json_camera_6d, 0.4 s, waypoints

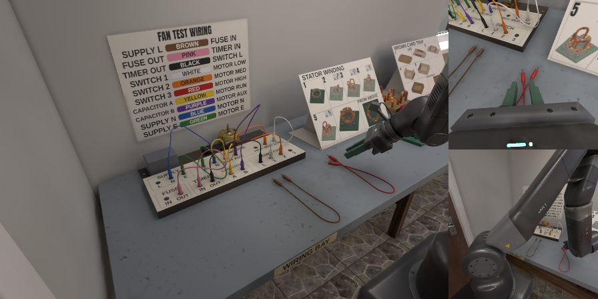R 416 9 828, -54 47 70, 53 -46 71, 24. Base. Camera 1335, -9 -87 -49
{"arm": {"position": [0.416, 0.009, 0.828], "rotation": [-0.654, -0.757, 0.005, 0.534, -0.456, 0.712], "gripper": 0.024}, "base": [0.000, 0.000, 0.000]}

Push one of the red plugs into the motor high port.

{"arm": {"position": [0.388, 0.040, 0.866], "rotation": [-0.647, -0.762, -0.012, 0.526, -0.458, 0.717], "gripper": 0.020}, "base": [0.000, 0.000, 0.000]}
